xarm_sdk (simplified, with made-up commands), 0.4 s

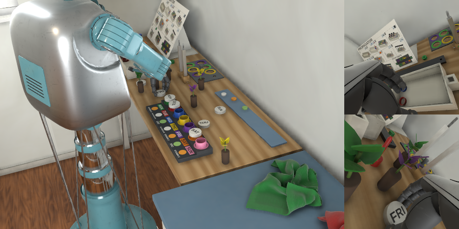R 474 89 17, 0 0 -100, 100 9 0, 46, tips 15 15 125, 21 77 126, 4 76 125. L 472 400 243, 0 0 -100, -100 -8 0, 47, tips 15 -16 125, 21 -78 126, 4 -78 126. Base. Camera -688 -1311 983, 56 64 -52, 72 -69 -8
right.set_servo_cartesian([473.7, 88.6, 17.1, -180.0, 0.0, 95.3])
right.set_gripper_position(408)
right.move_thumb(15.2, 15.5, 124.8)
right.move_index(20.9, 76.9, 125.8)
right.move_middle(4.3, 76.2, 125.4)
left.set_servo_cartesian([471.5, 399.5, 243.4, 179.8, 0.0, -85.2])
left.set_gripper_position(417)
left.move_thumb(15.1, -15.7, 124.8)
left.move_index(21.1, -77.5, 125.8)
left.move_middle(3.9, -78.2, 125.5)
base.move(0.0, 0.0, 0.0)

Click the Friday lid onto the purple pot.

right.set_servo_cartesian([471.8, 84.2, 36.6, -180.0, 0.0, 95.2])
right.set_gripper_position(260)
right.move_thumb(15.6, 27.6, 122.3)
right.move_index(21.0, 69.2, 124.4)
right.move_middle(4.3, 72.3, 124.4)
left.set_servo_cartesian([471.5, 399.5, 243.3, 179.8, 0.0, -85.2])
left.set_gripper_position(416)
left.move_thumb(15.4, -15.0, 124.8)
left.move_index(21.1, -77.3, 125.8)
left.move_middle(4.0, -77.8, 125.5)
base.move(-0.1, -0.1, 0.0)
